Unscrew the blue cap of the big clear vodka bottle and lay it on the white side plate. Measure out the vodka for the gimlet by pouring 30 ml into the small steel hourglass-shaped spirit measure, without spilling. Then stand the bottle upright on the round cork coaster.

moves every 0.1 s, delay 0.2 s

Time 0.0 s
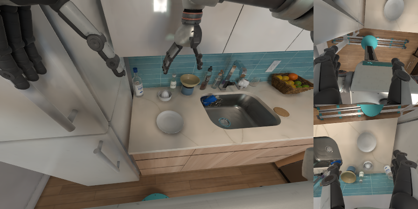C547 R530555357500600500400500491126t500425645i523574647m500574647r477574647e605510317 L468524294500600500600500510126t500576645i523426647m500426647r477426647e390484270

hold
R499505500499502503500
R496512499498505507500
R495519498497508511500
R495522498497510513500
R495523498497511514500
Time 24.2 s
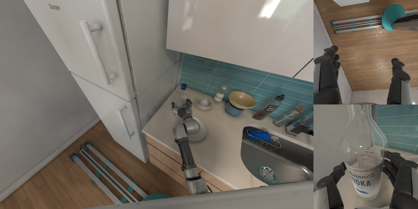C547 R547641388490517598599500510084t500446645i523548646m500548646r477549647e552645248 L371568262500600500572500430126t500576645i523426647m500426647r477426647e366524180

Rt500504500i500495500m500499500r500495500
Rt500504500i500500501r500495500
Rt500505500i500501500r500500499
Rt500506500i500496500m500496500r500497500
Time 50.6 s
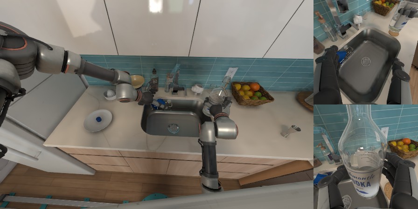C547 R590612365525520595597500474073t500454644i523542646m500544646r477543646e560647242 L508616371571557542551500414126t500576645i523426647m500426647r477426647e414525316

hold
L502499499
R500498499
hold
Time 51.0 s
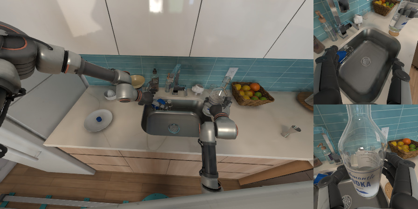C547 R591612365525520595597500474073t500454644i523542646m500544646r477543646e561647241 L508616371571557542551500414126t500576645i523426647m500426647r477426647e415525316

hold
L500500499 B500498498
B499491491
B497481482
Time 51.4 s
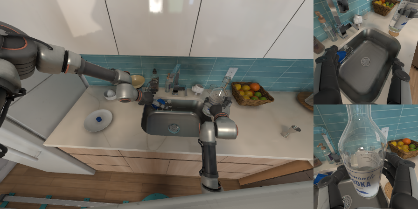C547 R591612365525520595597500474073t500454644i523542646m500544646r477543646e561647242 L508616371571557542551500414126t500576645i523426647m500426647r477426647e415525316

B496471473
B496462464
B496454457
B496447451
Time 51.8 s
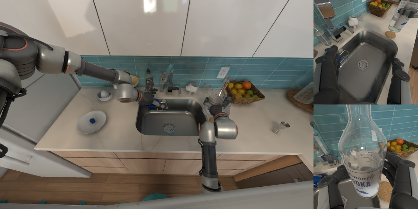C547 R591612365526520595597500474073t500454644i523542646m500544646r477543646e565647241 L509616371571557542551500414126t500576645i523426647m500426647r477426647e420525318

R501499499 B498442446
B501437442
B504435439
B507434438
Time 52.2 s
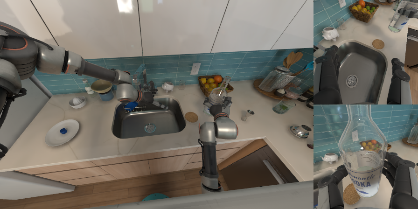C547 R591612365525520595597500474073t500454644i523542646m500544646r477543646e562647242 L509616371571557542551500414126t500576645i523426647m500426647r477426647e415525316

B509435439
B512438442
B514444446
B515450451
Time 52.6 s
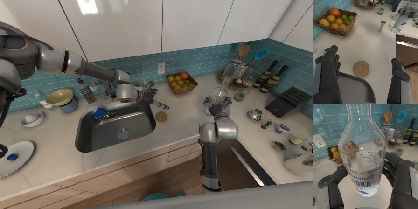C547 R591612365525520595597500474072t500454644i523542646m500544646r477543646e561647241 L508616370570557542551500414126t500576645i523426647m500426647r477426647e414525316

B515457457
B513465464
B511474472
B508483481
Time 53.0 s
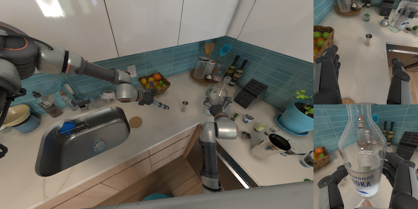C547 R590612365525520595597500474072t500454644i523542646m500544646r477543646e562647241 L508616370570558542551500414126t500576645i523426647m500426647r477426647e417525317

B504492491
hold
hold
hold
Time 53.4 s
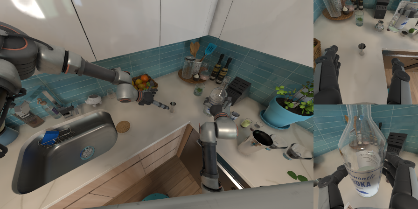C547 R590613365525520595597500474072t500454644i523542646m500544646r477543646e560647241 L508616370570558542551500414126t500576645i523426647m500426647r477426647e413525316

hold
hold
hold
hold
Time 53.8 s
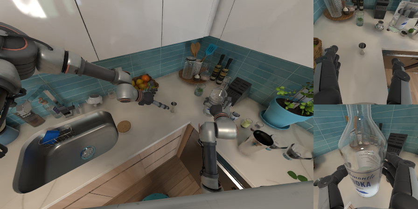C547 R591612365525520595597500474072t500454644i523542646m500544646r477543646e561647242 L509616371571557542551500414126t500576645i523426647m500426647r477426647e415526316

hold
R497504505498497495500 L505507504
R497510512496494490500 L513515510
R498515517495492487500 L518519514500499500500
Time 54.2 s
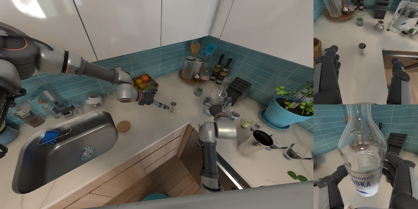C547 R591612366525520595597499475072t500454644i523542646m500544646r477543646e563647242 L509616371571557542551500414126t500576645i523426647m500426647r477426647e416526317

R498516518495492485500 L518519514
R496515517495492484500 L515519513500499500500
R494513515495492484500 L514517512
R493513513494493485500e527497508 L514517512500499500500
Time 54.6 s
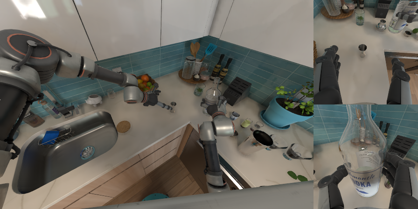C547 R589620373519523596596477487073t500454644i523542646m500544646r477543646e574647244 L516625376570557542552500414126t500576645i523426647m500426647r477426647e426533320

R494513511494494484500e523497508 L514515511
R494512508495496484500e514498506 L509510507
R493511506496497484500e508499505
R491510503496499483500e503499504 L498499499501499500500
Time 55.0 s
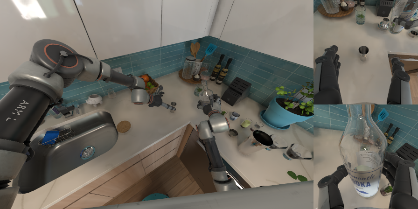C547 R586626379515527595588453499073t500454644i523542646m500544646r477543647e583646248 L522632382570557542552499415126t500576645i523426647m500426647r477426647e436538322

R490509501496500483500
R490509501496499483500 L498499499
R492509501495499482500
R493509501495500483500
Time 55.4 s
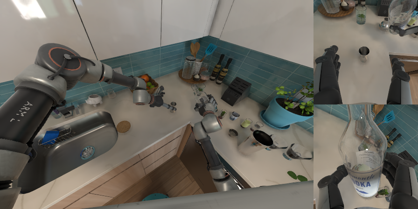C547 R583632381521528594574433504073t500453644i523542646m500544646r477543647e584646249 L523632382570557544553500415126t500576645i523426647m500426647r477426647e435539323

R491508501496500483500
R490507501497500483500
R490507501497500484500
R492506501496500486500e500500506
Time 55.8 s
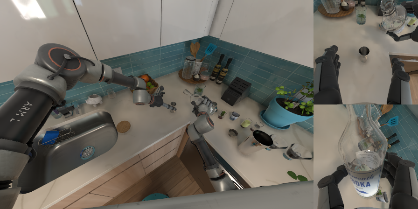C547 R579636382528528592554416509073t500453644i523542646m500544646r477543647e581646251 L522632382570557543553500415126t500576645i523426647m500426647r477426647e435539322

R493505501496500486500e502499506
R496504500497500487500e502499504
R497503500497500489500e502499503
R497502500498500490500
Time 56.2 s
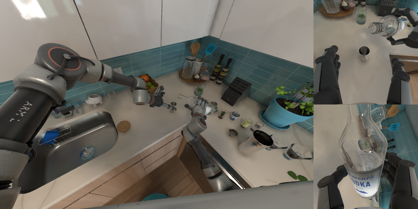C547 R576640383534525591534407513073t500453644i523542646m500543646r477543647e582646253 L522632382570557543553500415126t500576645i523426647m500426647r477426647e435539322

R497501500498500491500
R498500499498500493500
R498500499499500494500i500482499m500480497
R499500499499500495500
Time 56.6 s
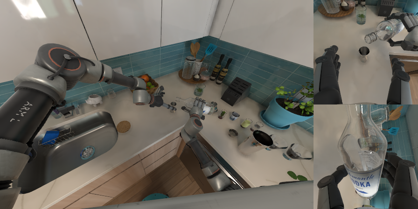C547 R575641383537523590522404516073t500453644i523542646m500543646r477543647e582645254 L522632382570557543553500415126t500576645i523426647m500426647r477426647e435539323

R499499499499500497500
R499499499499500498500
R499499500499500498500t500537492i500480496
hold
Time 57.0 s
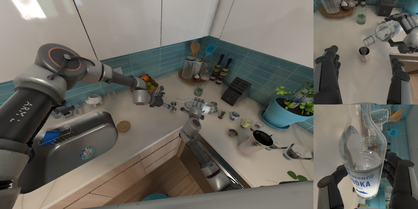C547 R575642383539522589515403518073t500453644i523542647m500543646r477543647e582645255 L522632382570557543553500415126t500576645i523426647m500426647r477426647e435539323

hold
hold
hold
hold
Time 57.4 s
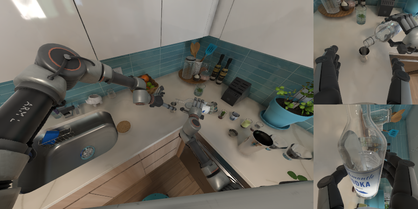C547 R575642383539522589514403518073t500453644i523541646m500543646r477542647e582645255 L522632382570557543553500415126t500576645i523426647m500426647r477426647e435539322

R499498498 L498500500
hold
R499498499 L499499499
hold
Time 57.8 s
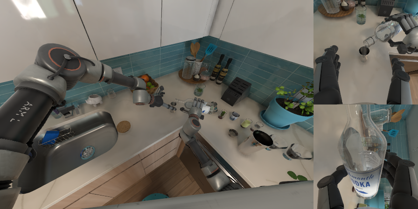C547 R575642383539522589514403518073t500453644i523541646m500543646r477542647e582645255 L522632382570557543553500415126t500576645i523426647m500426647r477426647e435539323

hold
hold
hold
hold
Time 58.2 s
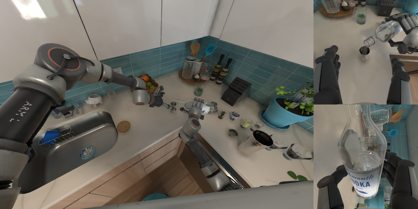C547 R575642383539522589514403518073t500453644i523541646m500543646r477542647e582645255 L522632382570557543553500415126t500576645i523426647m500426647r477426647e435539323

hold
hold
hold
R500499499500500499500
